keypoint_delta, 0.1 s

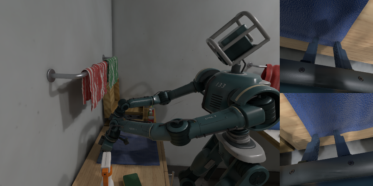R -180 568 951, -43 90 -1, 0 -1 -100, 31. L -182 572 694, -42 91 -1, 0 -1 -100, 32. Base. Camera 585, 1 30 95, 100 -3 0

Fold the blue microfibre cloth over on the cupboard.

R500503500 L501503499 B500500500
